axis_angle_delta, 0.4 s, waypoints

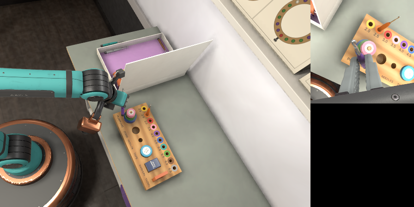R 504 -211 962, 44 -8 -89, 43 -86 29, 11. Camera 230 -516 1743, 43 25 -87, 74 -64 18

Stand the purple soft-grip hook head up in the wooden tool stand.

position: 6.9 -15.5 -5.1; rotation: 0.79 -0.49 -0.37 25.3; gripper: 0.0
